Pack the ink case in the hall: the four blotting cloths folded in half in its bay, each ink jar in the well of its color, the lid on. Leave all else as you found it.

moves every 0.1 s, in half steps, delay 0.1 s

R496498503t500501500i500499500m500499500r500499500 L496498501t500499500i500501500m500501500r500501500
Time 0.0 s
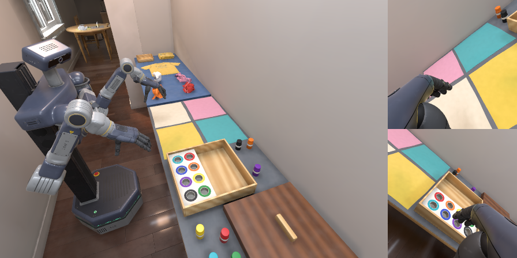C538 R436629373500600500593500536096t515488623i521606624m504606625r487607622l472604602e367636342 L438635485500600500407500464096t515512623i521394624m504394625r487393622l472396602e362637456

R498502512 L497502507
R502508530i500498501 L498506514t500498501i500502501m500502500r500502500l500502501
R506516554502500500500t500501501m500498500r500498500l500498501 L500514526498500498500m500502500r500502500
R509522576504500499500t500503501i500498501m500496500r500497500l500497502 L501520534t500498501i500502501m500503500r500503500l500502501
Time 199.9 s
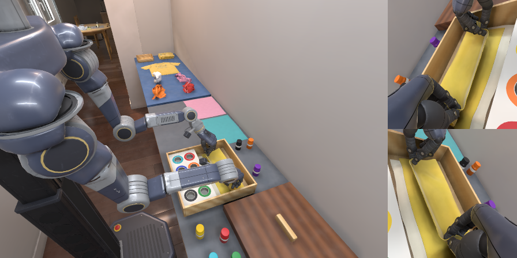C538 R533677364496600495554506584000t514551620i522554626m504556626r488548622l473551609e450626322 L513677413494600502406494532000t516453623i522445627m502454625r487453621l472452609e418627403

hold
hold
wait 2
R500502498498500500500 L498500500501500504500
R500504498494500503500 L498504500501500506500
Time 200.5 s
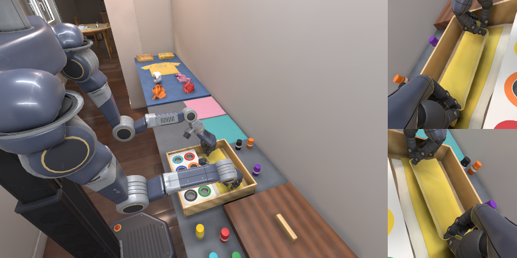C538 R532678364496600494554507584000t514551620i522554626m504557626r488548622l473551609e449626322 L513677413493600503406493532000t516453623i522445627m502454625r487453621l472452609e418627403

R500508498491500505500 L498508500503500510500
R498508498489500506500 L498510502504500512500
R498508498491500505500 L500506502503500510500
R500506498493500505500 L498504500503500508500
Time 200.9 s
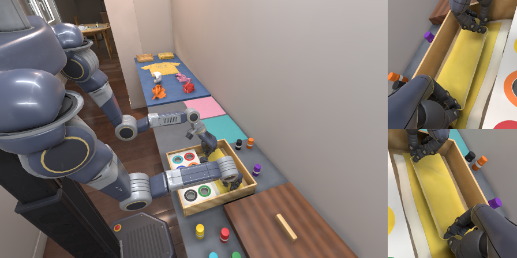C538 R532680364492599488553515583000t514551620i522554626m504557626r488548622l473551609e452625324 L513680413486599504406485532000t516452623i522445627m502454625r487453621l472452609e422626403

L498502500
L498500502502500502500
hold
hold
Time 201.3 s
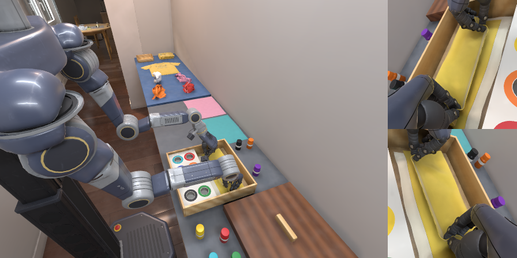C538 R532680364490599486553517583000t514551620i522554626m504557626r488548622l473551609e452625325 L513680413484599505407483532000t516452623i522445627m502454625r487453621l472452609e423625403

hold
Rt505521488i497481491m500489494r500501500l499500500 Lt504471483i497525489m503508495r500499500l500498500
Rt503507496i498491495m500496496r499507500l499506501 Lt502487493i499510496m501500498r500493501l499494500
Rt502487503i498505499m500504499r500510500l499512501 Lt500509500i499498498m501488501r499485501l499483501
Rt501479504i499510500m501508499r500513500l501510500 Lt499518502i498493498m501485501r500485500l500484500
Rt502476505i499510500m501507500r501508500l500507499 Lt499522503i498492498m501485501l502493499
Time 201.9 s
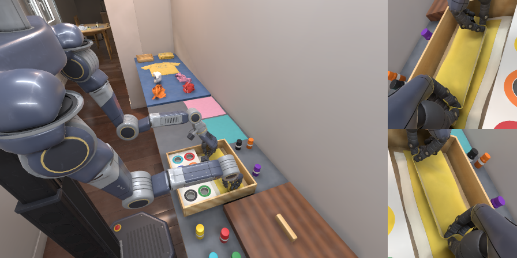C538 R532680364490599486553517583003t515541622i521559625m504560625r487558622l472561610e452625325 L513680414484598506407483531001t516459623i521441626m503444625r487440622l471437610e423625403

Ri499507500m500505500r500507500l500506500 Lt499515501m501490500r501495500l501496499
Rt500495501i499502500l500505500 Lt500505500i500497500m501496500
Rt500501500 Lt500499500
Ri500499500m500499500 Li500501500
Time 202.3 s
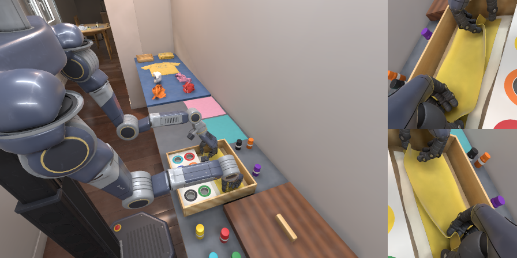C538 R532680364491599486553517583022t515528625i521565625m504565625r487565622l473567609e452625325 L513680414484598506407483532022t515472625i521435625m504435625r488436622l472434609e423625403

hold
L498498498
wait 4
R496498499
hold
R498498500
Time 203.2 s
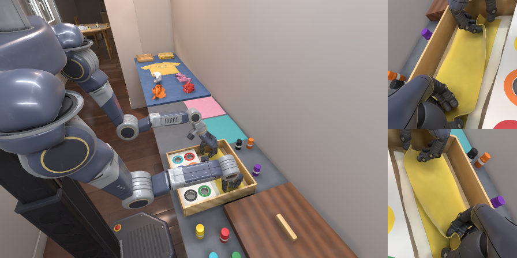C538 R532680364491599486553517583020t515529624i521565625m504564625r487565622l473567609e452625324 L513680414484598506407483532020t515471625i521436625m504435625r488436622l472434609e423625403

hold
hold
R493490497m500501500 L494492499r500499500l500499500
R489480495t500499500i500501500m500502500r500502500l500501500 L490482497t500501500i500499500m500499500r500498500l500498500
R487470496 L487470496
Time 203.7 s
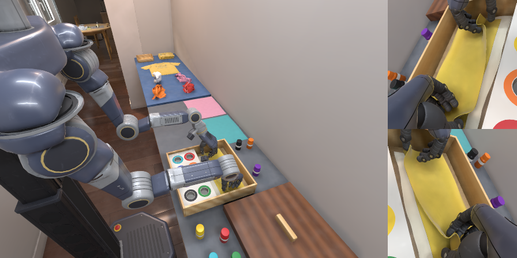C538 R532679364491599486553517583020t515529624i521565625m504564625r487565622l473567609e452625324 L512679414484598506407483531020t515471625i521436625m504435625r488435622l472433609e423625403

R489462495t500497500i500502500m500502500r500503500l500503500 L490460497t500503500i500497500m500498500r500498500l500498500
R491458495500502500500 L492456499
R493456495t500497500i500503500m500503500r500503500l500503500 L496456499500498500500t500503500i500497500m500497500r500497500l500497500
R493456497500502500500 L498456500
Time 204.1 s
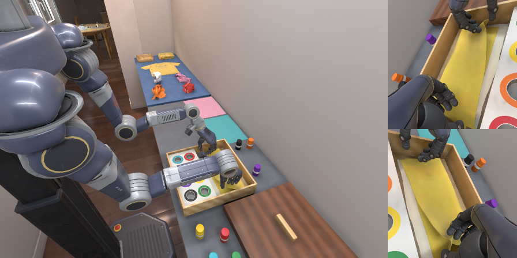C538 R530672363491599486554517583025t515527624i521567625m504567625r487568622l473569609e451626323 L511672413484599506407483532025t515473625i521433625m504434625r488433622l472431609e421626403

R495456497502504500500t500497500i500504500m500504500r500503500l500503500e500496512 L496456501500496500500t500503500i500497500m500496500r500496500l500496500
R495456497502506500500t500497500l499503500 L496456501498494498500t500503500
R496458499t500496500i500503500m500503500r500503500l499504500 L498458498t500503500i500497500m500497500r500497500l500497500
R496464501500504500500 L498464500500496498500
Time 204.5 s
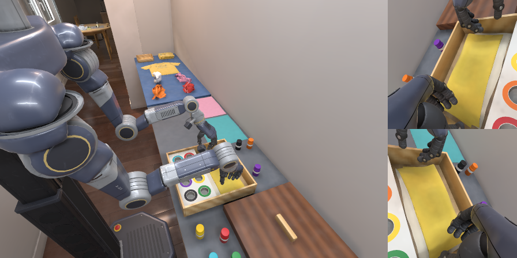C538 R529662362491599487556516581032t515524624i521571625m504571625r487571622l473573609e450625325 L510662413484599505406484529031t515476625i521430625m504430625r488429622l472427609e422626403

R498474500l500501500 L498474500t500502500
R498486500
R500496498 L500496498
hold
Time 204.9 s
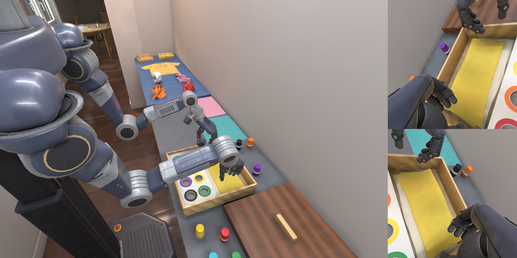C538 R529657363491599487558516580036t515521624i521572625m504572625r487573622l472575609e451625326 L510657413485599505405485527035t515478625i521428625m504428625r488427622l472426609e423625403

L498498500
B500501500
B500506500
B500516500
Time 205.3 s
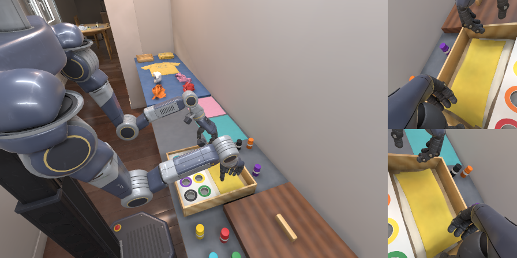C538 R529657362490599487558516580036t515521624i521572625m504572625r487573622l472575609e451625326 L510657413485599505405484527036t515479625i521428625m504428625r488427622l472426609e423625403

B500527500
R493498509500500498500 B500537500
R493496509 B500546500
B500553499
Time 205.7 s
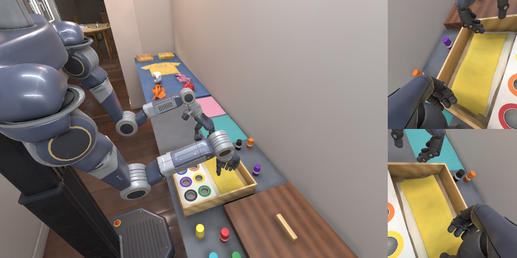C538 R524657374491599488558515580036t515521624i521572625m504572625r487573622l472575609e445625340 L505657425485599505405484527036t515479625i521428625m504428625r488427622l472426609e417625418

B500558499
B500562499
B500563499
B500562500
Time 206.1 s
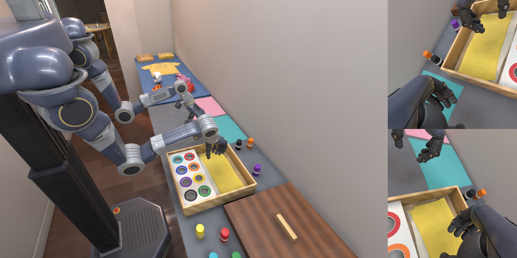C538 R514657398491599488558515580036t515521624i521572625m504572625r487573622l472575609e435625365 L496657449485599505405484527036t515479625i521428625m504428625r488427622l472426609e407625443

B500560500
B500555499
B500548499
B500540500
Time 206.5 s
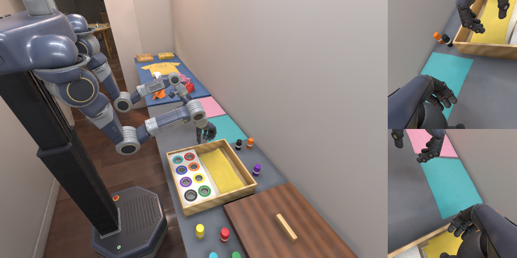C538 R506656420491599487558515580036t515521624i521572625m504572625r487573622l472575609e428625383 L488657471485599504405485528036t515479625i521428625m504428625r488427622l472426609e400625460

B500531500
B500520500
B500509500
hold
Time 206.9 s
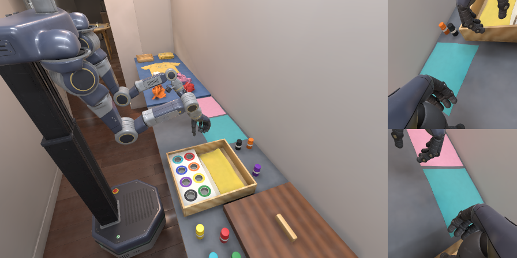C538 R501656433491599487558515580036t515521624i521572625m504572625r487573622l472575609e423625396 L482657484485599504405485528036t515479625i521428625m504428625r488427622l472426609e395625474

hold
hold
hold
hold
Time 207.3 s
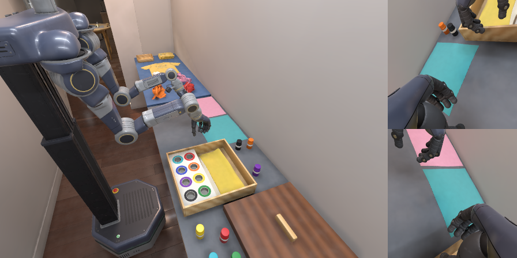C538 R501657432491599488558515580036t515521624i521572625m504572625r487573622l472575609e422625396 L483657483485599505405484528036t515479625i521428625m504428625r488427622l472426609e395625474

R509502509500502500500 L511502508500498500500
R525506517500504500500 L528506512500496500500
R540514525500506500500 L543514518500494500500
R549522531500508500500 L554524525500492500500
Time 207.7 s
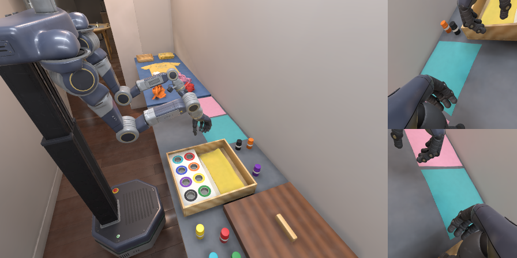C538 R505658436491599488559515579036t515521624i521572625m504572625r487573622l472575609e426623400 L487658486485599504405484526036t515479625i521428625m504428625r488427622l472426609e400623475

R549530533500508498500 L556530526500492498500
R547536532500508498500 L552536525500492498500
R540546525500506498500 L544546522500494498500
R533554519500504498500 L537554517
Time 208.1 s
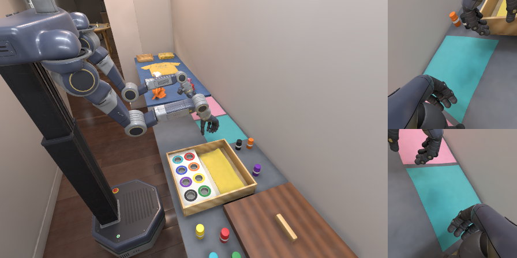C538 R516665443489599488564516575036t515521624i521572625m504572625r487573622l472575609e434618405 L499666492484599503403484520036t515479625i521428625m504428625r488427622l472426609e409618477

R526560512 L528560510502498498500
R519562507 L519562507
R510554503 L508554503
R502538500 L502538502
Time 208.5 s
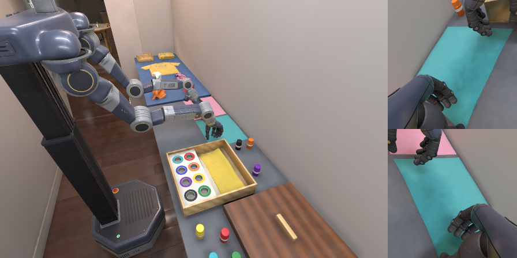C538 R521677445489599488565516574036t515521624i521572625m504572625r487573622l472575609e439616405 L505677494484599503403484519036t515479625i521428625m504428625r488427622l472426609e414615479

R498518500 L498520500
L498504498500500500500
hold
hold
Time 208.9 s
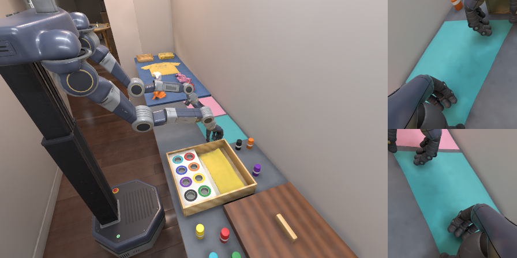C538 R522683445490599488565516574036t515521624i521572625m504572625r487573622l472575609e440616405 L505683494484599503403484519036t515479625i521428625m504428625r488427622l472426609e415614480

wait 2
R498498498
R499498496
hold
L498498500
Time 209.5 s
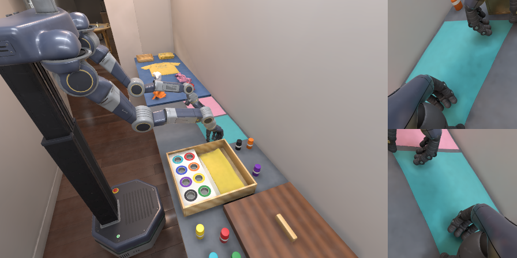C538 R522683445490599488565516574036t515521624i521572625m504572625r487573622l472575609e440616405 L505683494485599503403484519036t515479625i521428625m504428625r488427622l472426609e415614480

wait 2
R498504498 L498502498
R498508498 L498508498
R498510498 L497510496
R498510498 L499508496
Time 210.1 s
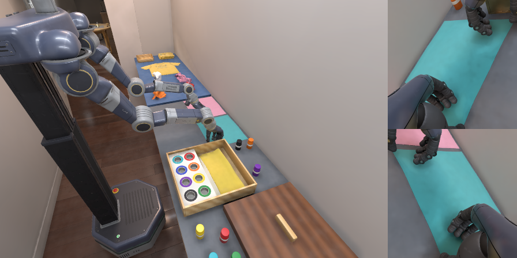C538 R522684445490599488565516574036t515521624i521572625m504572625r487573622l472575609e440616405 L505684494484599503403484519036t515479625i521428625m504428625r488427622l472426609e415614480

L500504498
R498500498
L496500499
Li501499500
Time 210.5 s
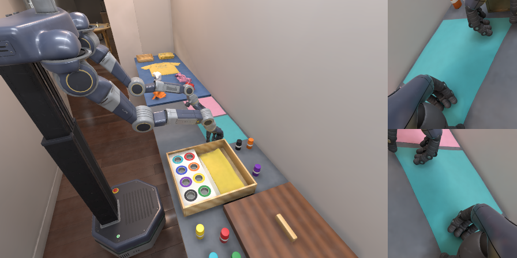C538 R522685445490599488565516574036t515521624i521572625m504572625r487573622l472575609e440616405 L506685494485599503403484519035t515479625i521429625m504428625r488427622l472426609e416614480

L496500499
R491500495 L490500497
R481500493i501500500 L481500493i500499501
R470500490 L470500488
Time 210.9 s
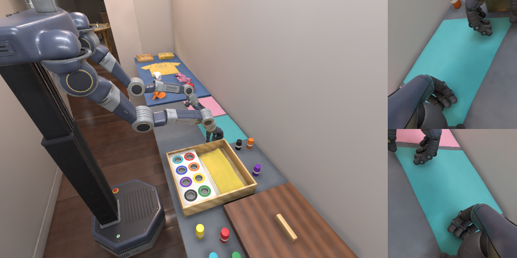C538 R521685444490599488565516574036t515521624i521573625m504572625r487573622l472575609e438617404 L505685494485599503403485519036t515479625i521427625m504428625r488427622l472426609e413615479

R462500487 L462500485
R458500486i500499500 L457502484
R460500486 L457502484
R462500487 L460502486i500503499
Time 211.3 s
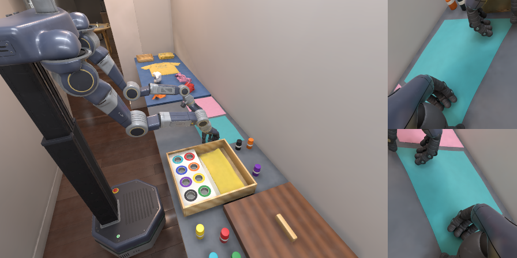C538 R515685442490599488565515574036t515521624i522573625m504572625r487573622l472575609e432620401 L498685491485599503403485519037t515479625i521425626m504428625r488427622l472426609e407620477

R462500487i500498500e468514488 L460502486
R462500485 L460502486i500503499
R462500485 L460500486
R462500485 L460500486i500502500
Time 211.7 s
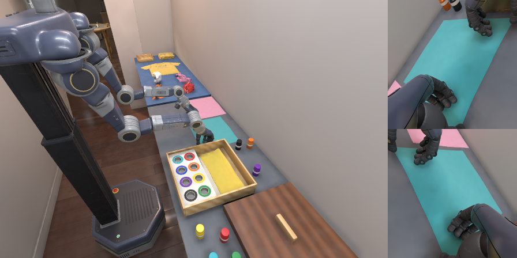C538 R507685439490599488565515574036t515521624i521573625m504572625r487573622l472575609e424624398 L490685489485599503403485519036t515479625i521427625m504428625r488427622l472426609e398624475

R462500487 L462500487
R462500487 L462500487
R462500487 L462500485
R462500487 L462500485i501501500
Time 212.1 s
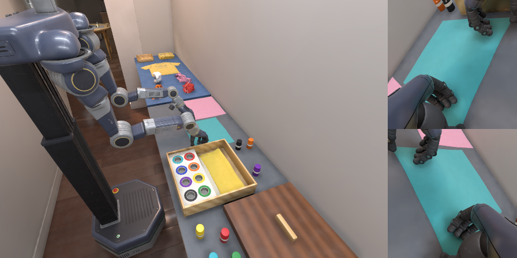C538 R499685437490599488565515574036t515521624i521572625m504572625r487573622l472575609e417627392 L482685486485599503403485519036t515479625i521428625m504428625r488427622l472426609e390627474

R462500487 L462500487
R462500485i499499500 L462500487
R462500485 L462500487i500501500
R462500487 L462500485
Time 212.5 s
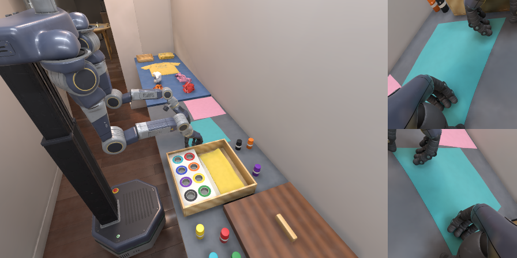C538 R491685434490599488565515574036t515521624i521572626m504572625r487573622l472575609e411629385 L474685483485599503403485519036t515479625i522428625m504428625r488427622l472426609e381629473

R462500487i500499500 L462500485
R462500487 L462500487
R462500487i501500500 L462500487
R462500487 L462500485
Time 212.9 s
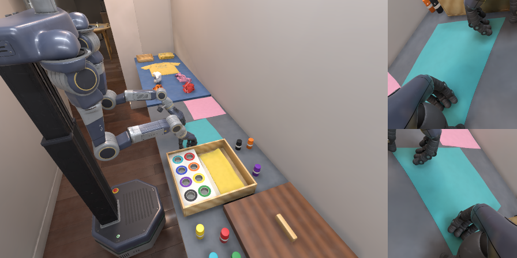C538 R481685431490599488565516574036t515521624i520572626m504572625r487573622l472575609e405629374 L465685480485599503403485519036t515479625i521428625m504428625r488427622l472426609e371630472

R462500485 L462500485
R462502485 L462500487i499500500
R462502487i500499499 L462500487
R460502488 L462500487
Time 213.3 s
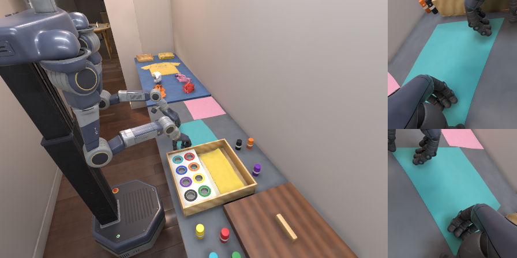C538 R475685428490599488565515574036t515521624i521573626m504572625r487573622l472575609e402629368 L458685477485599503403484519036t515479625i521428625m504428625r488427622l472426609e364629472

R460500488 L462500487
R462500485i500498500 L462500487
R462500487 L462500485i501501499
R464500487i500500501 L462500485
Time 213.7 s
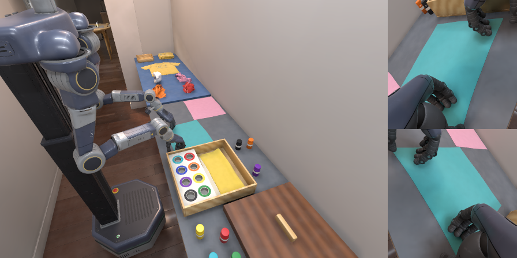C538 R465685425490599488565516574036t515521624i521572625m504573625r487573622l472575609e398627357 L449685474485599503403485519036t515479625i520427626m504428625r488427622l472426609e354628472

R464500487e492488461 L462500487
R462500487i500501500 L462500489
R462500487 L464500487i500500501
R468502488 L470500488
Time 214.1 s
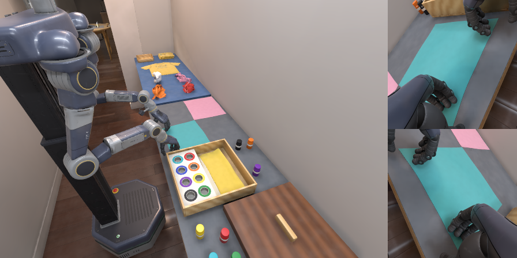C538 R459685423490599488565515574037t515521624i521573626m504572625r487573622l472575609e396625351 L442685472485599503403484519036t515479625i521428625m504428625r488427622l472426609e348626472

R478500491 L479500493
R487500496i500498500 L487500496
hold
L498502500
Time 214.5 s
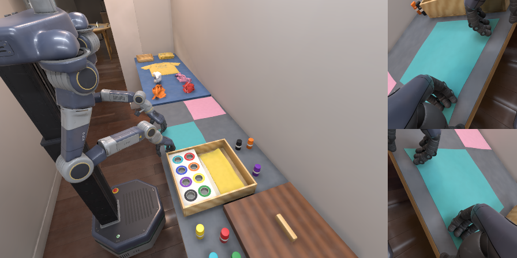C538 R454685421490599488565516574037t515521624i521574625m504572625r487573622l472575609e395623347 L437685470485599503403485519036t515479625i521427626m504428625r488427622l472426609e343625472

Ri501498500
Ri501498500 L498500500
R500496500 L498496500
R502492500 L502492502
R508490503 L509492505
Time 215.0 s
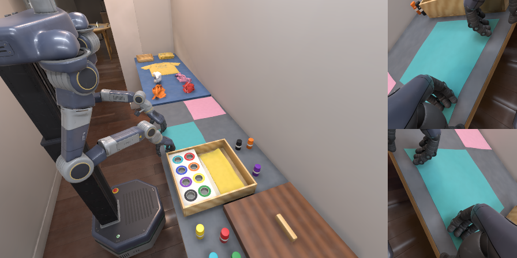C538 R454685421490599488565516574036t515521624i522572625m504572625r487573622l472575609e395623347 L437685470484599503403484519036t515479625i521428626m504428625r488427622l472426609e343625472

R515492508i499501500 L513492508
R520494509 L514496510
R520498509 L514498510
R519502507 L513502508
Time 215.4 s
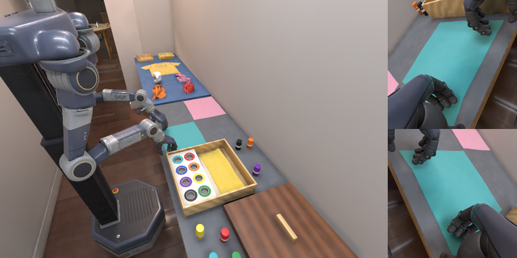C538 R457683423490599488565516574036t515521624i521572625m504572625r487573622l472575609e396624350 L439683472484599503403484519036t515479625i521428626m504428625r488427622l472426609e346626472

R517504506 L513504508
R511506505 L509506505
R505510503 L504508501
hold
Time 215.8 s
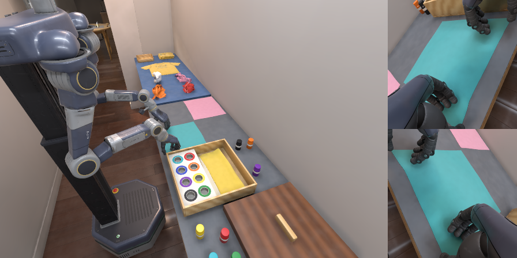C538 R461684424490599488565516574036t515521624i521572625m504572625r487573622l472575609e397626354 L443684474484599503403484519036t515479625i521428626m504428625r488427622l472426609e349627472

hold
R498500498 Li500499500
hold
R498500498i501501500 Li500499500
R493500497 L494500499
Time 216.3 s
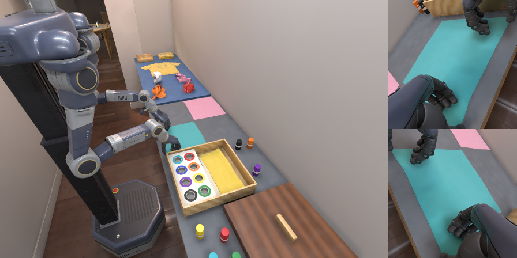C538 R461685424490599488565516574036t515521624i521572625m504572625r487573622l472575609e397626354 L443685474485599503403484519036t515479625i521428625m504428625r488427622l472426609e349627472

R487500496 L487500496i500499500
R477500493 L479500493
R470500490 L475500492
R470500488i500499500 L472502490
